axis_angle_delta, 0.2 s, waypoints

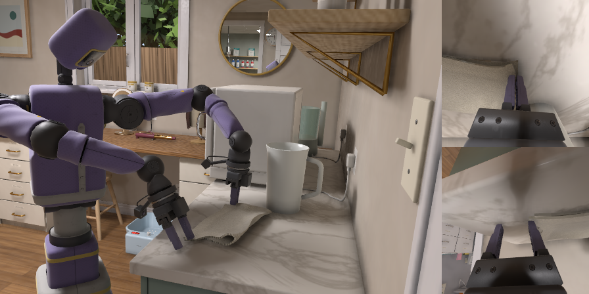R 407 198 897, 40 30 -86, -59 81 1, 43. L 255 427 906, -4 -4 -100, -59 81 -1, 3. Camera 1111 -112 1280, -85 48 -21, 49 87 4

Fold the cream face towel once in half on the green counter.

right position: 0.1 -0.2 -0.3; rotation: -0.91 0.35 -0.22 1.3; gripper: 4.3
left position: 0.0 0.1 0.0; rotation: 0.68 0.69 0.24 0.6; gripper: 1.2
